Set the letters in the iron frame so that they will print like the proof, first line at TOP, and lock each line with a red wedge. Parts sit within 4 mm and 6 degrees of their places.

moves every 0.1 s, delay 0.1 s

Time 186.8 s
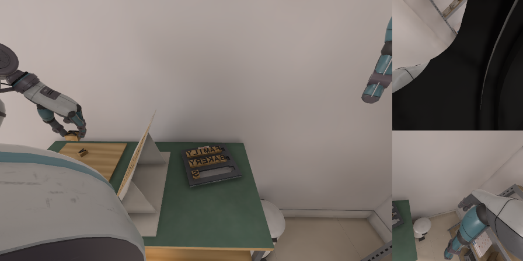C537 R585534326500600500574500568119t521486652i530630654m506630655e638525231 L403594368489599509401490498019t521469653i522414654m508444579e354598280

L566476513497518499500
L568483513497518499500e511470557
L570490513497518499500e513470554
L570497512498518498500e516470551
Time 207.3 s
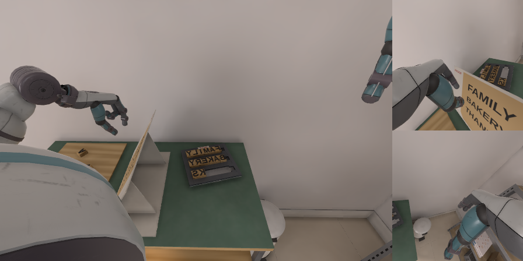C537 R585534326500600500574500568119t521486652i530630654m506630655e637525231 L434598380521598504458513410015t521467653i523417655m509446588e349592268

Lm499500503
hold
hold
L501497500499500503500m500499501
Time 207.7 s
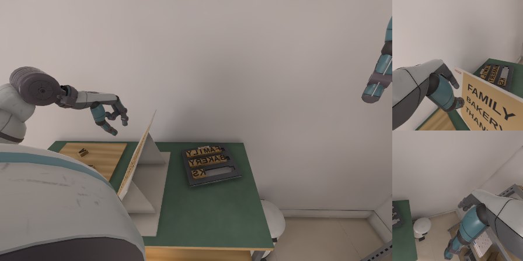C537 R585534326500600500574500568119t521486652i530630654m506630655e638525231 L434598380522598505458514410016t521468654i523416655m508446592e350592268

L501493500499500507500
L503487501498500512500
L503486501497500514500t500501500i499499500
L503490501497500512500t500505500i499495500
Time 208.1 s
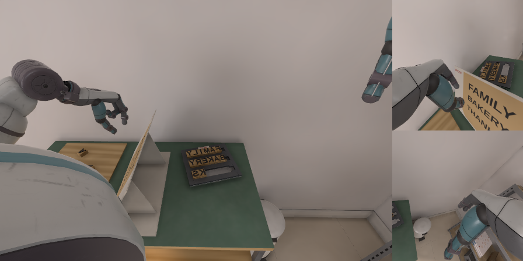C537 R585534326500600500574500568119t521486652i530630654m506630655e638525232 L435596380513599503457509410016t521468654i523416655m508446593e348587273

L502496501498500509500t500508500i499492500
hold
hold
hold
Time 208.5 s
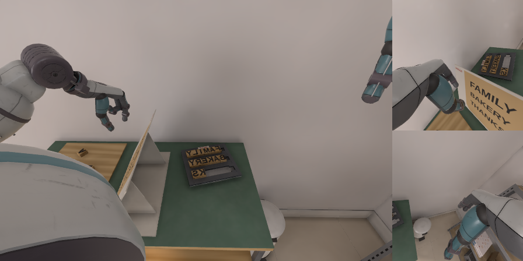C537 R585534326500600500574500568119t521486652i530630654m506630655e638525231 L435593380500600500456500410027t521475654i522409655m508445593e347579281

hold
L500500500
L497503500500501500500
L492509501500504500500
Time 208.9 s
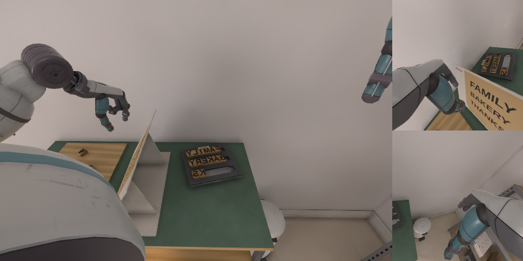C537 R585534326500600500574500568119t521486652i530630654m506630655e638525231 L435593380500600500456500410028t521475654i522408655m508445593e347580281

L481519503500510500500
L469532504500516500500
L459543505500522500500
L453550506501526499500
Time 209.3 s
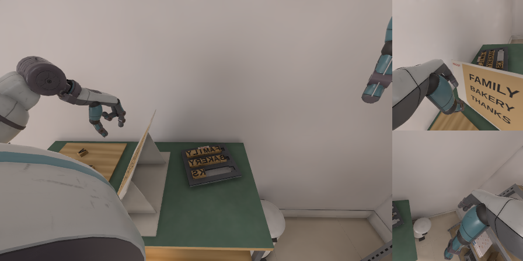C537 R585534326500600500574500568119t521486652i530630654m506630655e638525231 L426602381500600500442500418028t521475654i522408655m508445593e347583275

L450552508501527499500
L450553508501528500500
L450553508500528500500
L450553507500528500500
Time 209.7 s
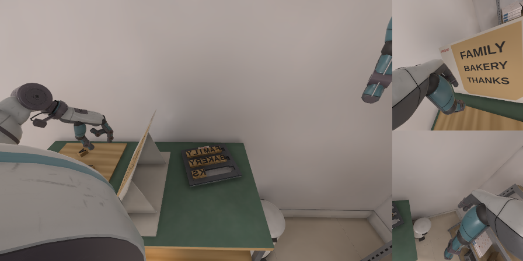C537 R585534326500600500574500568119t521486652i530630654m506630655e638526231 L406623384501600501416501446028t521476654i522408655m508445593e349590267

L450553507500528500500e504505518
L452551507501528501500e504502524
L457547507501525501500e504500527
L465540506500521501500
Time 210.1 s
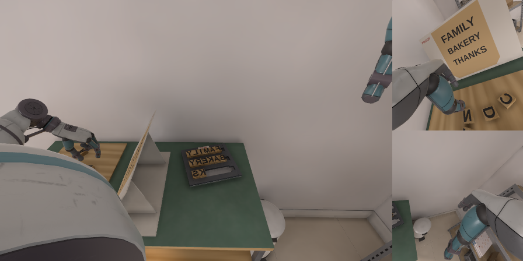C537 R585534326500600500574500568119t521486652i530630654m506630655e638526231 L386644386503600501402503481028t521476654i522408655m508445593e351594273

L475531504500515501500
L486521502500509502500
L495513501500504502500
L499505500
